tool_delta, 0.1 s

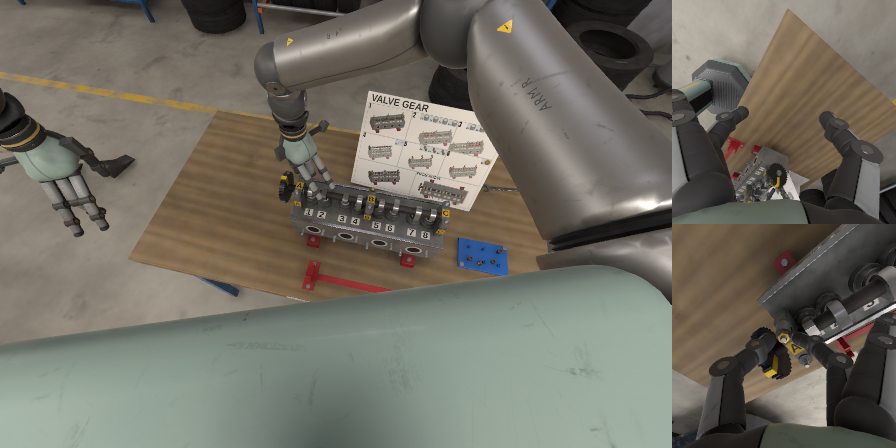R -93 577 439, 0 100 0, 71 0 -71, 19, tips 0 -19 145, 23 100 132, 0 17 147, -23 100 132. L -502 465 309, 0 100 0, -29 0 96, 83, tips 0 52 145, 23 -102 130, 0 -49 146, -23 -102 129. Base. Camera 780, 0 90 44, 100 0 0

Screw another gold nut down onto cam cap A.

R501500501500500450499t500500500i500504496m500500500r500503497 L500500500500500500501t500500500i500500500m500500500r500501501 B500500500
